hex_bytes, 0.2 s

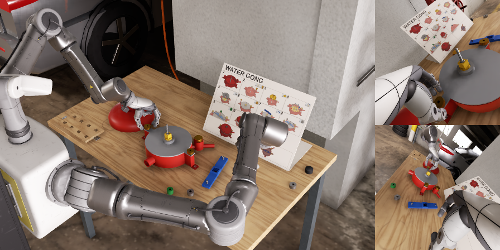R 164 1099 1179, -1 100 0, -43 -1 90, 24, tips 15 23 122, 17 78 124, 7 47 80, -11 44 72. L -204 1190 1512, 1 100 -1, -90 1 -44, 38, tips 14 -23 134, 26 -78 135, 7 -78 135, -11 -44 71. Base. Camera 1273, -2 62 78, 100 3 0

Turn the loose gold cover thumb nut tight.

8028067FE800800800C528008008008008008008008008008008008007F58028148027FF274A21800800800800800800800800800800800800800800800
